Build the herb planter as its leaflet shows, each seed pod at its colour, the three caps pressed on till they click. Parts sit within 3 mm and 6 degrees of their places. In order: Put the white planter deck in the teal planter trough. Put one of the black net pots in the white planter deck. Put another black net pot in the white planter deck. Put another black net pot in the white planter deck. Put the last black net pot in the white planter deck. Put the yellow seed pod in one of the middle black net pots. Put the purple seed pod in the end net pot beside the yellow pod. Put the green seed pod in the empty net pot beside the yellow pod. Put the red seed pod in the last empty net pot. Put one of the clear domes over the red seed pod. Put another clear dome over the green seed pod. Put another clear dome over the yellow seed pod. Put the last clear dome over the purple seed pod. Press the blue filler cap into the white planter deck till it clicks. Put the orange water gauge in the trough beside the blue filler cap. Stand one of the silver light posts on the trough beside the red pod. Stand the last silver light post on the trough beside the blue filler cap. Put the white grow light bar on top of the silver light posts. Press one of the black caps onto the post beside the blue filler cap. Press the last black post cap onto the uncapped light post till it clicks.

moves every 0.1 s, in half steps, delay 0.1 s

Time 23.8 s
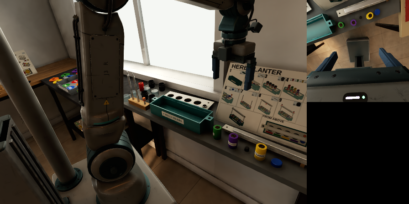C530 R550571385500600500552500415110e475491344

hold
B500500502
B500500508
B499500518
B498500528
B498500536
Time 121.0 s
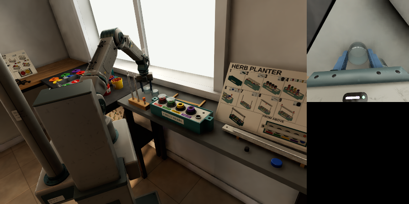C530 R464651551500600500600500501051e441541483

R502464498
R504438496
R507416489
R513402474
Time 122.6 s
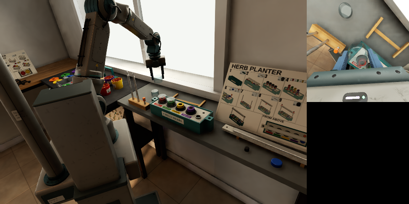C530 R491612503500600500600500501051e447503443

R552502404
R552504404
R552510404
R552516406
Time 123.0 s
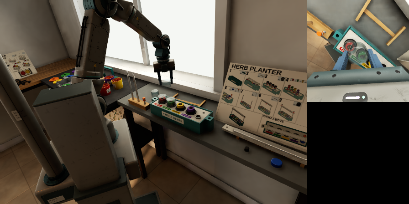C530 R501612485500600500600500501051e449500436

R551522408
R546536419
R535546434
R522546459
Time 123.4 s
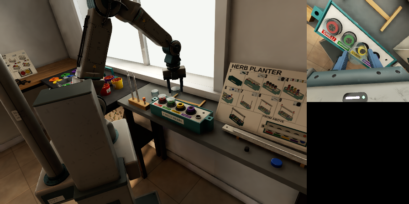C530 R512619464500600500600500501051e457501431

R510536483
R502520496
R500506500
hold
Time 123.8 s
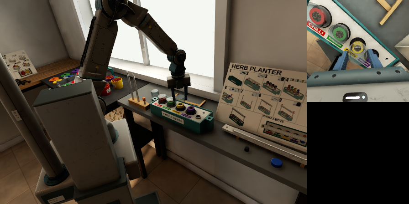C530 R514625460500600500600500501051e460503432

hold
R500510502
R500518502
R498524502
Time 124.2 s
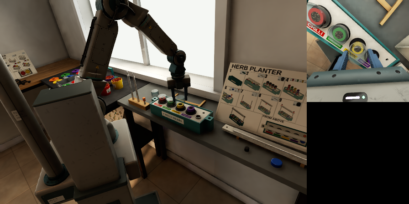C530 R514626460500600500600500501051e460503432

R498522502
R500520500
R500518500
R500516500
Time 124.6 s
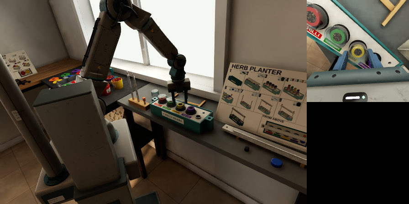C530 R514631460500600500600500501051e463505434

R500512500
R500508500
hold
hold
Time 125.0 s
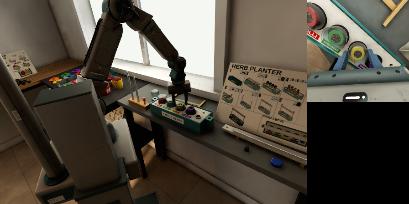C530 R514633461500600500600500501051e464506435

R500500500500500500511
hold
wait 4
R500496500
R500482500
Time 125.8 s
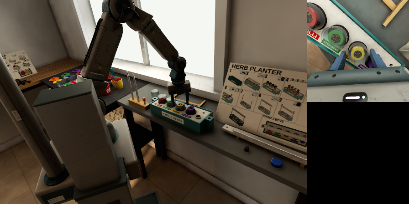C530 R514633461500600500600500501062e464506435

R496468504
R487460528
R476460555
R464474580
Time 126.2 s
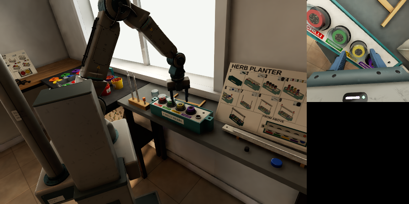C530 R512626464500600500600500501062e459503435

R456488593500500500503
R452498600
R452502600
R454506599
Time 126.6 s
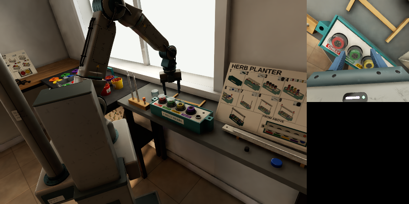C530 R505624481500600500600500501065e455504441

R454506599
R454508599
R454510599
R454514599
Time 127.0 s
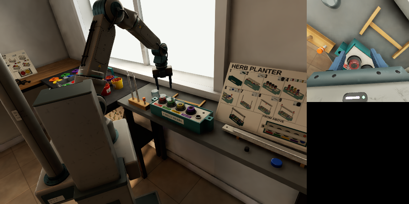C530 R493626505500600500600500501065e450511454

R454518597500500502503
R456526595
R457534591
R464548578
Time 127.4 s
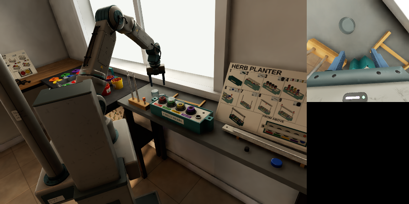C530 R485629523500600499600500501068e448518463

R472558561
R484552536
R494538515
R498520502
